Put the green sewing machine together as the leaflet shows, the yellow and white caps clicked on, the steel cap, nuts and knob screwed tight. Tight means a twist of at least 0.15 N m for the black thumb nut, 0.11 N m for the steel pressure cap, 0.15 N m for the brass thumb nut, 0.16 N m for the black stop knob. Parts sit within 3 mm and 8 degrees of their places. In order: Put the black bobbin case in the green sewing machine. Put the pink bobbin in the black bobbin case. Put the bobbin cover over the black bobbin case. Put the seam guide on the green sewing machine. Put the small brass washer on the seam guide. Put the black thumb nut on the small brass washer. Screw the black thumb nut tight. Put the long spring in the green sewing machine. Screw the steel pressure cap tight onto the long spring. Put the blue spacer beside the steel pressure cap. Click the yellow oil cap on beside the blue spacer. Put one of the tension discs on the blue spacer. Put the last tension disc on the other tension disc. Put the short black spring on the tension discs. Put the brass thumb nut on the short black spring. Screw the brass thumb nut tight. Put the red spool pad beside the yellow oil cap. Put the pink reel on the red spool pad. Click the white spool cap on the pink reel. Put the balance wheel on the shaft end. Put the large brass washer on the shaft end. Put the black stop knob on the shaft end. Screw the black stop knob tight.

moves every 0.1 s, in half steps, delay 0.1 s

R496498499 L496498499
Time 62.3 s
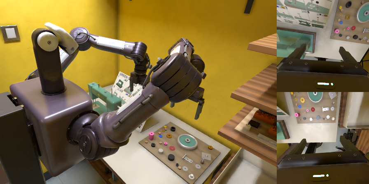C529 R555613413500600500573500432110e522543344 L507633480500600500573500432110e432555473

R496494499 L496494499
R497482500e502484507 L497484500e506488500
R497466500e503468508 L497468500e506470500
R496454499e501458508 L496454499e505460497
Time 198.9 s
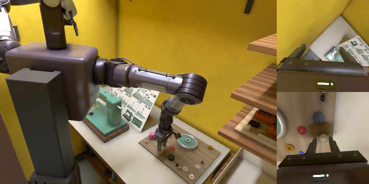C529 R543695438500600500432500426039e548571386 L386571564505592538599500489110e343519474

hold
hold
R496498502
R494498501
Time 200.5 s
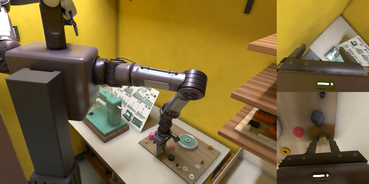C529 R543701438500600500433500426039e551571394 L386571564505592539599500489110e343519474

R498498499
R498498499500500500461
hold
hold
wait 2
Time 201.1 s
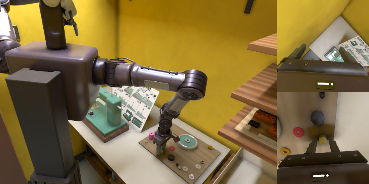C529 R543701438500600500432500426028e551571394 L386571564505592539599500489110e343519474

R498500499
R498496499
R498484499
R497468501e495482492
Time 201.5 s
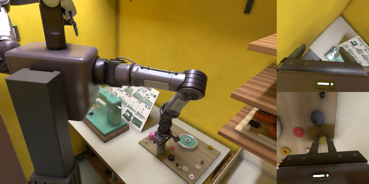C529 R543700439500600500432500426026e551571393 L386571564505592539599500489110e343519474

R489442510500496500500e489476476
R479424522500492500500
R464430546501486498500
R451446566501480498500
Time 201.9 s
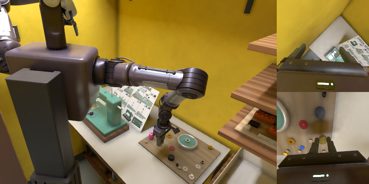C529 R540688442500600500436500423026e549567388 L386571564505592539599500489110e343519474

R442458579504476498500
R440464583504474498500
R437464581501472498500
R435462580501472498500
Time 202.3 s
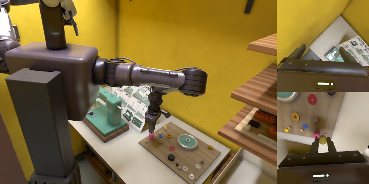C529 R526678462501600502454503411026e554572402 L386571564504592538599500489110e343519474

R434462577503472499500
R434460577506472499500
R434458574504472498500
R432458573503472499500e493514607
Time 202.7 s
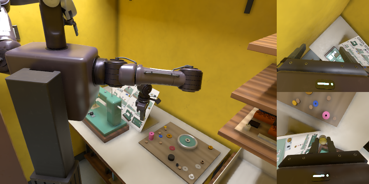C529 R513670477502600505472506404026e556576417 L386571564505592539599500489110e343519474

R432456573503472499500e486502607
R431454570504470500500e478492602
R428454568504470500500e471482600
R428452565504470500500e465464596 Le504502505
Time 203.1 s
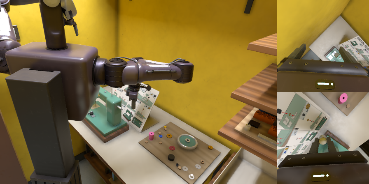C529 R499661494500600508494508400026e553577440 L386571564504592539599500489110e343519474

R427450562504468500500e456446591
R425450561504468500500e449436584
R423452558504470500500e443430575
R420454555504468500500e433424568
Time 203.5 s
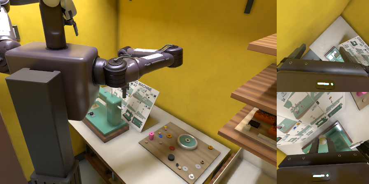C529 R480649510498599511520511403026e541562463 L385571564505592539599500489110e342519474

R416458553503468502500e427436562
R412462548503470502500e428458556
R408464543503470502500
R405468541503470502500
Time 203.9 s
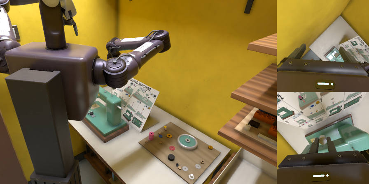C529 R463642520495599512540513409026e529553473 L385571564505592539599499489110e342519474

R401474536503470502500
R400476531505472503500
R403482526505474503500
R413488521503476502500
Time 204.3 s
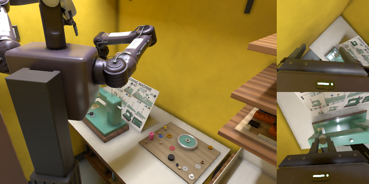C529 R439636529490599513561516422026e508549485 L385571564505592539599499489110e342518474

R436496511502482501500
R463502505502490501500
R485506502
R498506499
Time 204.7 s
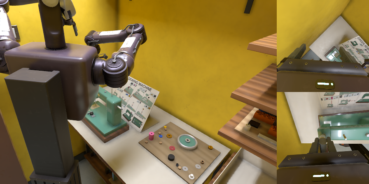C529 R428636531489599512568517428026e500549488 L385571564505592539599499489110e342518474

R502504497
hold
hold
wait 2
R504498498
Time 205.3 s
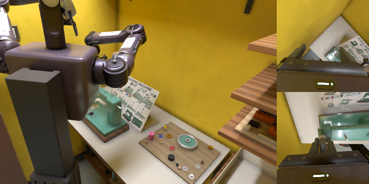C529 R428637531489599513567517428026e500550488 L385571564505592539599499489110e342519474

R505498496
R505498496
hold
R502498497
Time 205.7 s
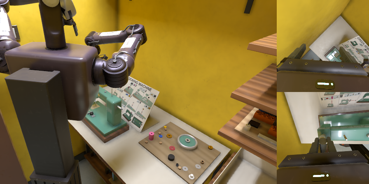C529 R429637531489599513567517428026e500550488 L385571564505592539599499489110e342519474

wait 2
R502504497
R502510497
R502512497
R502512497
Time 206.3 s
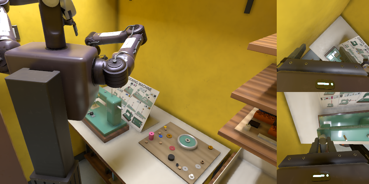C529 R429638531489599513567517428026e500551488 L385571564505592539599499489110e342519474

R502510497
R500506496
R499504497498500499500
R500504500497500498500
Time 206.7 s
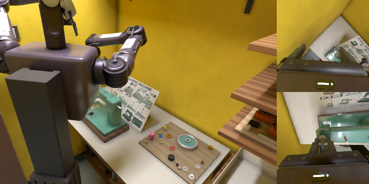C529 R429641531489599512567517428026e500552489 L385571564505592539599499489110e342519474

R500502500493500493500
R502500497489500488500
R502500497487500487500e447486504
R502500497486500489500e440478502
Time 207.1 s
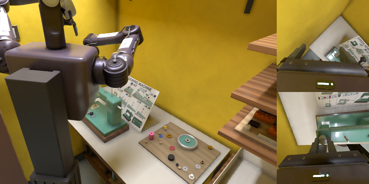C529 R429641531494600507568509427026e495551490 L385571564505592539599499489110e342518474

R502502497491500492500
R502502497498504496500
R502502497500540500500
R502502497500584500500e498510503
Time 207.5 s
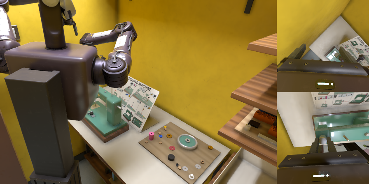C529 R429641531500600500568500426026e487548490 L385571564505592539599499489110e342518474

R502502497500604500500e496508502
R502502497500604500500e496506502
R502502497500568500500
R502502497500526500500
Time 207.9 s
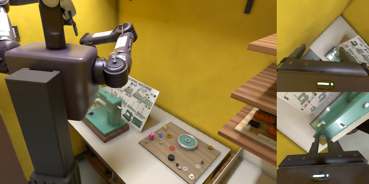C529 R429641531500600500504500400026e487549490 L385571564505592539599499489110e342519474

hold
hold
R502502497500500500510
R502502497500500500508
hold
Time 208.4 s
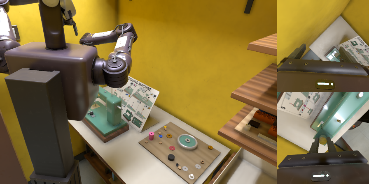C529 R429641531500600500493500400026e487550490 L385571564505592539599499489110e342519474

hold
hold
R496498491
R494496487
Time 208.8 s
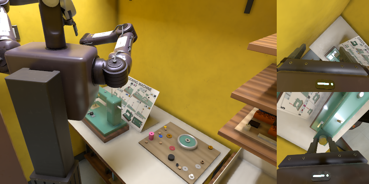C529 R429642531500600500493500400034e487550490 L385571564505592538599499489110e342519474

R508496488
R524498489
R532500483
R531500474
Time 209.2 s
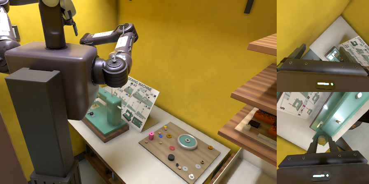C529 R430642530500600500493500400035e490550490 L385571564505592538599499489110e342518474

R518498464
R504498457
R488500464
R477500476
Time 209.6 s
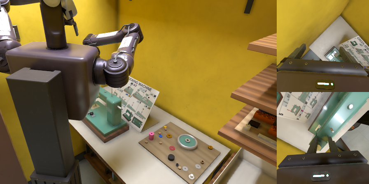C529 R434642524500600500493500400034e495549489 L386571564505592539599500489110e342518473

R470500488
R465500499e469498504
R465500506
R467500510
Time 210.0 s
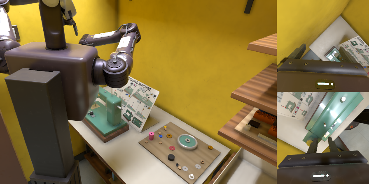C529 R428642521500600500493500400033e491549489 L385571564505592539599499489110e342519474

R478500519
R492500531
R506500535
R517500532
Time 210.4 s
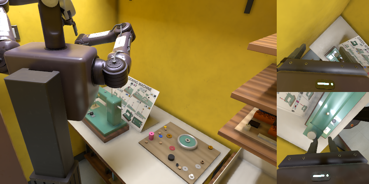C529 R422642526500600499493499400033e484550490 L384571564505592539599499489110e342519474

R530500519
R542500505
R546500494
R541498488
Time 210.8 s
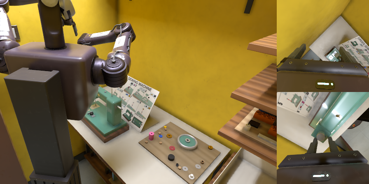C529 R426642530500600500493500400035e487549490 L384571565505592538599499489110e343518474

R530498479
R519498470
R508498462
R496498462
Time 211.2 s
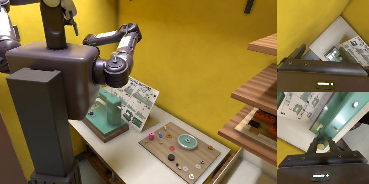C529 R434642528500600500492500400035e493549489 L386571564505592538599499489110e342518473

R485500471
R474500481
R465500492
R463500502
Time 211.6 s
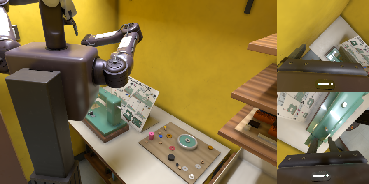C529 R430642521501600500493500400033e492549489 L385571564505592539599500489110e342519474

R466500509
R471500515
R484500525
R497500534
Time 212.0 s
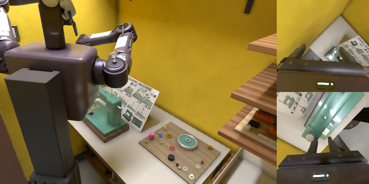C529 R423642523500600499493499400033e485550490 L385571564505592539599499489110e342519474

R513500532
R524500525
R536500514
R545500500
